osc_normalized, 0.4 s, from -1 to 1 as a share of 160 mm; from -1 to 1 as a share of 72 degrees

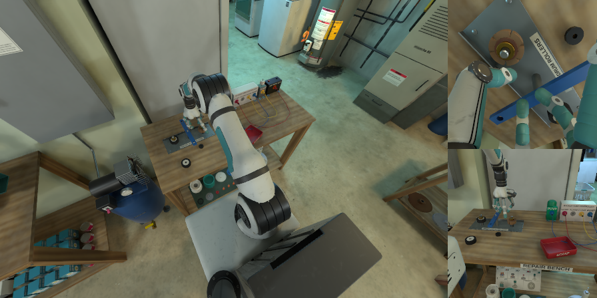R 728 -21 954, 0 0 -100, -1 100 0, 36, tips 0 -25 146, 113 -37 129, 15 21 146, -15 21 146, -109 -35 132. Camera 6 154 1746, 49 -26 -83, -47 -88 0

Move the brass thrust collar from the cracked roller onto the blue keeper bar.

[-0.001, -0.237, -0.109, 0.000, 0.000, 0.000, 0.58, 0.000, -0.006, 0.006, 0.004, -0.002, -0.008, -0.002, -0.003, 0.003, 0.005, -0.008, 0.003, 0.015, 0.001, 0.014]
